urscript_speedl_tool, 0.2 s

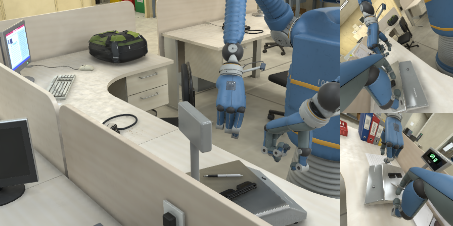R 214 736 1448, -3 100 0, -18 0 -98, 3, tips 29 54 176, 32 96 179, 10 70 119, -18 64 107. L 346 737 1216, -11 99 -9, 56 -1 -83, 27, tips 29 -39 176, 30 -112 178, 11 -70 120, -18 -65 106. Camera 1682, -2 40 91, 100 4 0

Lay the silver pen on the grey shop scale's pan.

speedl(in_tool([0.000, 0.000, 0.000, 0.00, 0.00, 0.00]), a=5) # right
rq_move(251) # right
set_thumb([0.000, 0.000, 0.000]) # right
set_index([0.000, 0.000, 0.000]) # right
set_middle([0.000, 0.000, 0.000]) # right
set_ring([0.000, 0.000, 0.000]) # right
speedl(in_tool([-0.002, 0.001, 0.002, 0.00, 0.00, 0.00]), a=5) # left
rq_move(211) # left
set_thumb([0.000, 0.000, 0.000]) # left
set_index([0.000, 0.000, 0.000]) # left
set_middle([0.000, 0.000, 0.000]) # left
set_ring([0.000, 0.000, 0.000]) # left
